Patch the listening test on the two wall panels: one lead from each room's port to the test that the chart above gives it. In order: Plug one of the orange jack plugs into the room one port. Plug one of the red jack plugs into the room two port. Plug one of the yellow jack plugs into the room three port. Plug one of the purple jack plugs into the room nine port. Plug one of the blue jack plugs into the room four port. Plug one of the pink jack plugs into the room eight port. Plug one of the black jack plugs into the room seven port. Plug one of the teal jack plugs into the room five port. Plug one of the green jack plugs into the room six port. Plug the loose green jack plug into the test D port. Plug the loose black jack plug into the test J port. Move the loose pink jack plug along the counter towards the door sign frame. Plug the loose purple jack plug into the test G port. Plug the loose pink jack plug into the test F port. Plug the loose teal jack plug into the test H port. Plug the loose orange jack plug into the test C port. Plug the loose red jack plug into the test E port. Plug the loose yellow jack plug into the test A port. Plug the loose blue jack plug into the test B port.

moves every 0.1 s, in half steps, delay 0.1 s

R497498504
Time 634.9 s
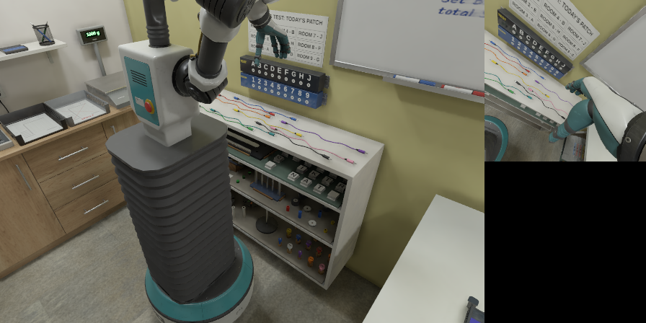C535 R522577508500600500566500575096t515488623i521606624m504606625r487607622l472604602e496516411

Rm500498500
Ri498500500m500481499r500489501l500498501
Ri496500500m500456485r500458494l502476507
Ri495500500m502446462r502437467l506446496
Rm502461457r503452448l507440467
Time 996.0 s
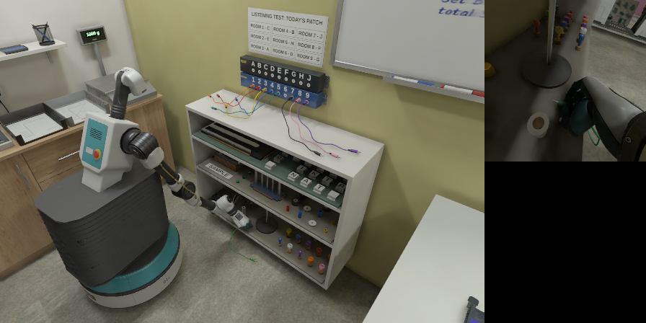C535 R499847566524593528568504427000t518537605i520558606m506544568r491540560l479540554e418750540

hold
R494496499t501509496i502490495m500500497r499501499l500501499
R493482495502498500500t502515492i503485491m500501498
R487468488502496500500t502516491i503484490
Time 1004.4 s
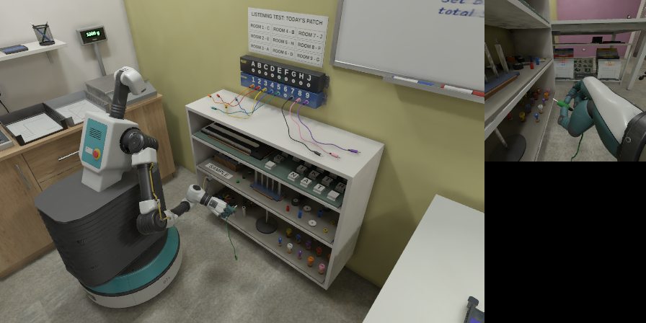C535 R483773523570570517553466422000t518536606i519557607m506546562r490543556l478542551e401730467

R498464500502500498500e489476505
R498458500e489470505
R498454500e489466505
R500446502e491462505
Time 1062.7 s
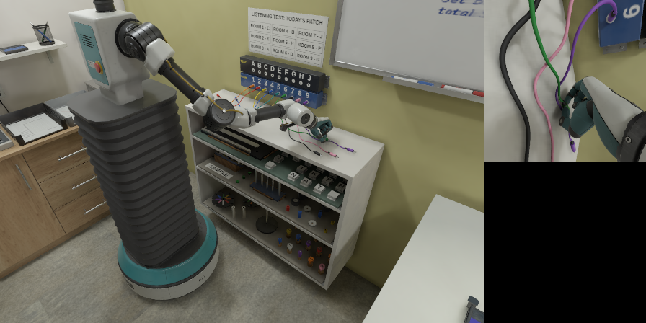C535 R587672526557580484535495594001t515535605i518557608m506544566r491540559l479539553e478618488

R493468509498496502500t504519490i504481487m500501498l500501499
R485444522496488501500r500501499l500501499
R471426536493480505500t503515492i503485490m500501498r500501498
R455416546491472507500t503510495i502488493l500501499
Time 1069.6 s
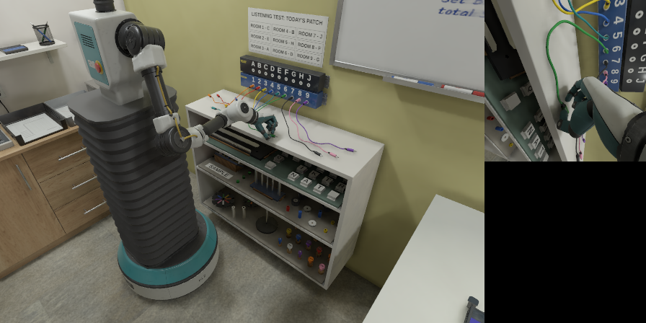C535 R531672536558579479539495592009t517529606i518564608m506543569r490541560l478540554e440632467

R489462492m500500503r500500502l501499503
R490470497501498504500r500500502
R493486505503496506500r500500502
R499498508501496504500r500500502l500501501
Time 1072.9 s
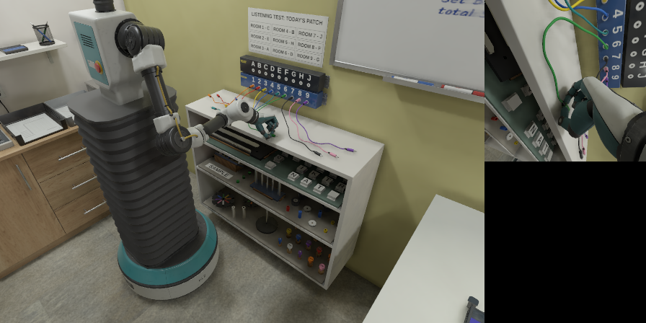C535 R531672536555581478544494590001t517535606i519557607m507543568r490540561l479540555e440632467

R497484506498498502500t502517491i502484490m500500497r500501498l500500498
R496462516498492502500t503519489i504482488l500501498
R495442540495478503500t503518490i504483489m500501498r499501498
R490436559491466505500t502514493i502486492m500501498l500501499
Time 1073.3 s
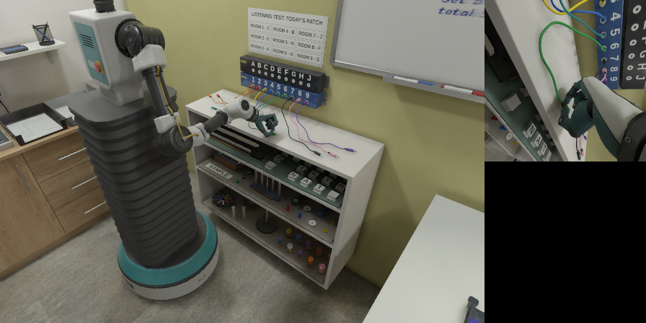C535 R530668537555581479542495591000t517535606i519557608m507544565r491541558l479541552e442631467

R486430571489458505500t502510495i502489494r500501498l500501499
R482430574489452505500t502513493i502488492m500501499
R482430574492450503500t503515492i503486491r500502499
R482434570492450503500t502517490i502484489
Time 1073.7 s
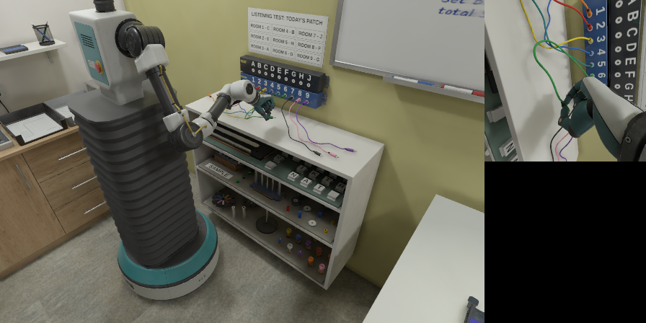C535 R527654552557582490513503599001t517535606i520557608m507545563r490542556l478542551e451631473

R484438569494450501500t503517490i501483488
R488440569496448501500t504520487i504481486
R490444569498448502500
R494448570500450500500
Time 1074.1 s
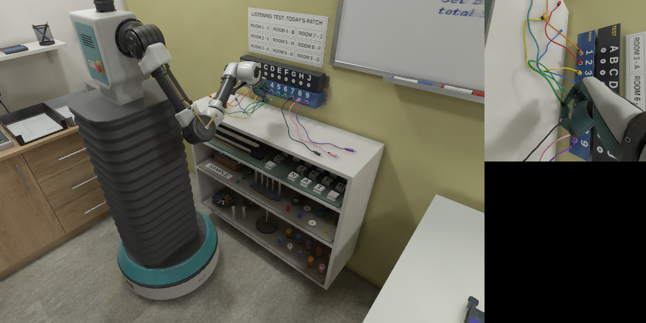C535 R524641567557582507475508597001t517535607i518557609m507545562r490543556l478542551e461630485

R497454568502450500500
R499456564502452502500
R499460554502458502500
R498468544504466501500
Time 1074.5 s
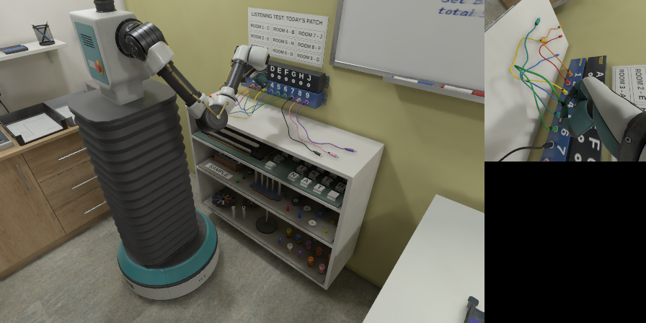C535 R524632582549582528442508581001t517535607i518557609m507545562r490543556l478542551e471627500

R500478532504474501500
R501484524504480501500t502519488i504482487
R502492516502490500500t502517490i503484489
R503498510t502512493i503488492m500500499
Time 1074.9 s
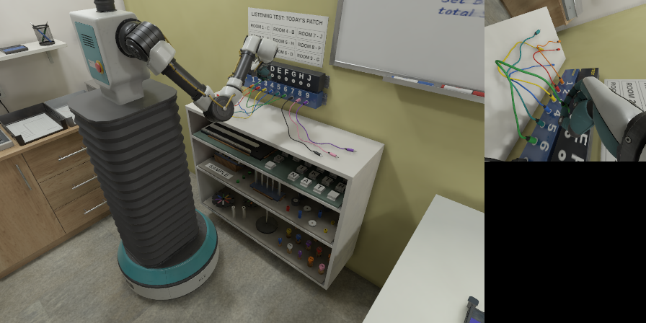C535 R524627591542582540426505567001t517535607i518557609m507545562r490543556l478542551e475623510

R499500504500500500500t502509495i502490494
R498498502i502490494
Rm500500501
hold
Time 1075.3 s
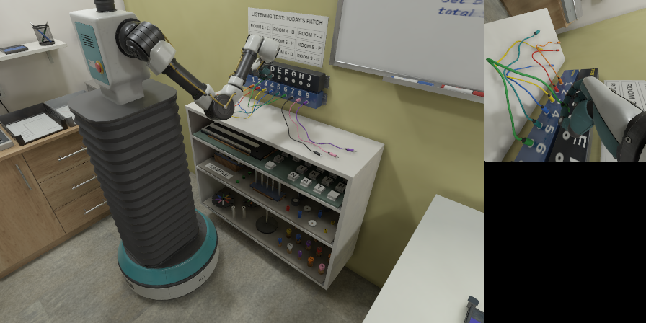C535 R524627592541582540425505566001t517535607i520557609m507545561r490543556l478542551e475623512

hold
hold
R496496499
R496496497
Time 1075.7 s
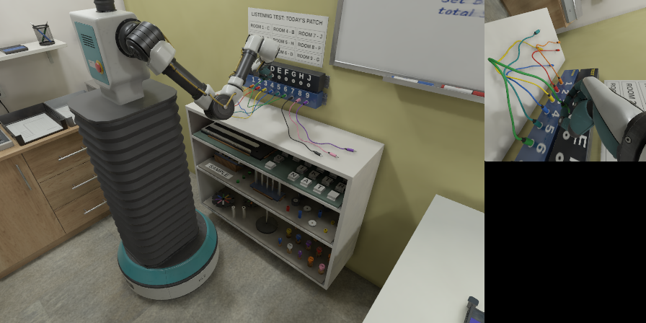C535 R524627592541582540425505566002t517534607i518557608m507545562r490543556l478542551e475623512

R496496497
hold
hold
R503496506496498501500
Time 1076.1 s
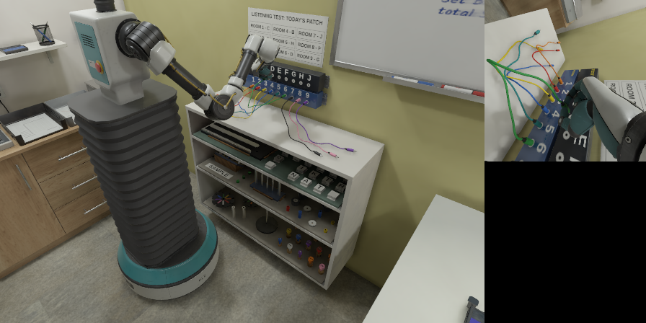C535 R524627592541582540425505566002t517534607i518557608m507545562r490543556l478542551e475623511

R509496511493498505500t501511494
R508496513493498505500
R505498511494498503500
R505496509
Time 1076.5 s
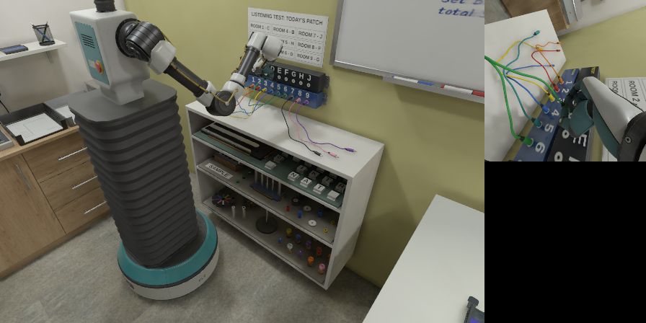C535 R526628594538585537424505565001t517534607i518557609m507545562r490543556l478542551e476621516

R505496507
R503496506500500500500
R503496506
R501496504
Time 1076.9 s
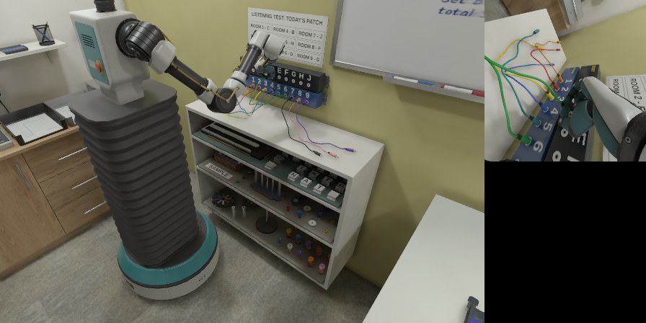C535 R528627595537585537424506564001t517534607i518557609m507545562r490543556l478542551e477620520

R499496504
hold
hold
hold
R496496499504502499500t502512494i503489493
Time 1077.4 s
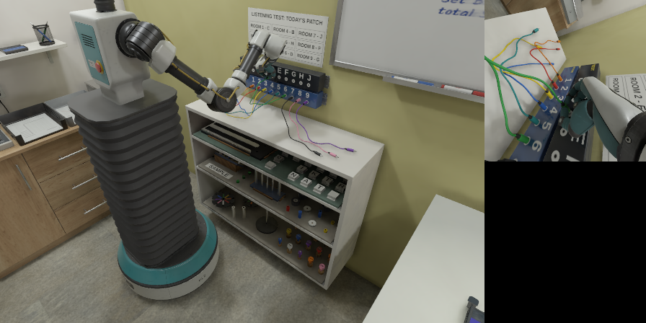C535 R528627596537585537424506564002t517534607i518557609m507545562r490543556l478542551e477619521

R496496499507504495500t502512493
R496496499507502493500i500489493
R498496500507500493500t502512494i495490493
R498496500509500493500
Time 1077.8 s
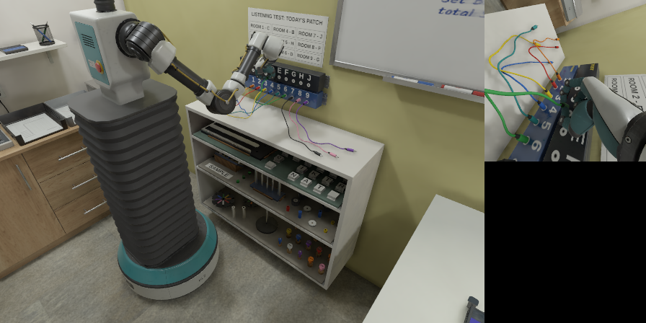C535 R528627596540583539425505566000t516536605i527554608m507545562r490543556l478542551e476621519

R498496502509500493500t504511495i496489493
R498496502507498493500
R500496500507498493500
R502496502
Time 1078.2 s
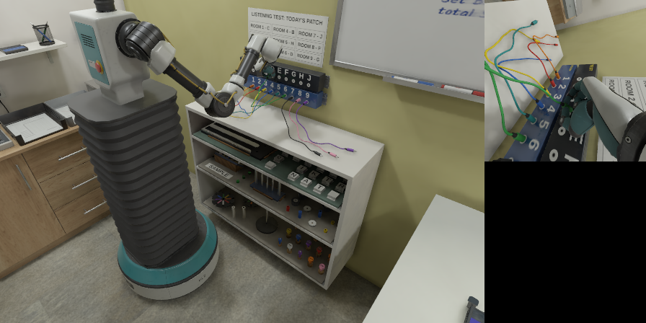C535 R529627596544578544425505565000t516536606i518557609m507545562r490543556l478542551e475622515

R501496504
R501496506
R503496506t503514493i503486490
Rt504516491i504484488
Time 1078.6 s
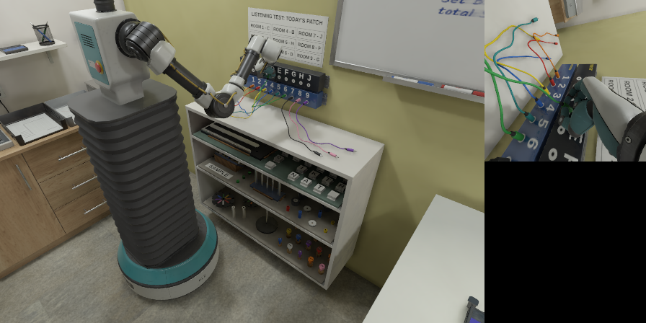C535 R529627597545577546425505565000t517536606i518556609m507545562r490543556l478542551e475622515

Rt503518490i504482487
Rt503520488i504480485
Rt504522486i505478483
Rt504523485i505478482
